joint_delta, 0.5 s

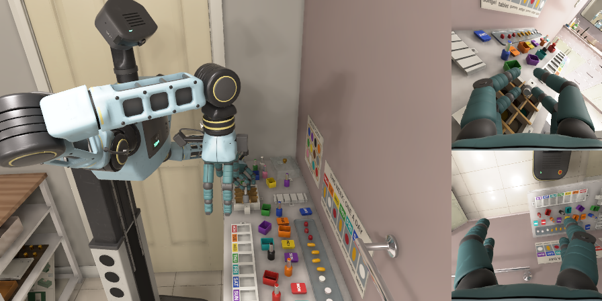R joints -3 122 23 118 -53 91 126, 364 -305 456, 0 0 -100, 0 100 0, 112, tips 19 -66 131, 19 66 131, -19 66 131, -19 -66 131. L joints -22 4 30 99 83 -83 22, 361 251 92, 51 -78 -37, -64 -63 44, 19, tips 18 18 131, 19 -17 131, -19 -18 131, -19 16 131. Torso joints 865. Base. Camera 468 -841 831, -15 87 -46, 99 14 -5

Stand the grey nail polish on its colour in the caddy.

L501498496497496504497486t500492500i500507500m500504500r500495500 B500500500
